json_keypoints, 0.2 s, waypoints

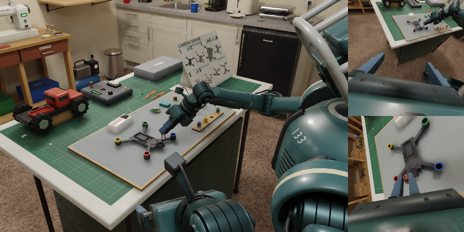R 568 -176 102, 60 23 -77, -18 -89 -41, 14. L 303 282 268, 59 -56 -58, -69 -72 -1, 110. Base. Camera 126 634 674, 39 -78 -48, -89 -45 1
{"right": {"points": [496.5, -202.9, 194.5, 571.6, -160.1, 109.5, 565.3, -190.9, 95.4]}, "left": {"points": [232.3, 349.2, 338.5, 258.0, 235.4, 267.8, 348.0, 329.2, 269.0]}, "base": [0.0, 0.0, 0.000]}

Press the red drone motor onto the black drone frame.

{"right": {"points": [484.3, -186.2, 186.4, 562.6, -147.1, 103.6, 561.5, -166.1, 96.2]}, "left": {"points": [232.3, 349.2, 338.6, 258.0, 235.4, 267.8, 348.0, 329.2, 269.1]}, "base": [0.0, -0.2, 0.000]}
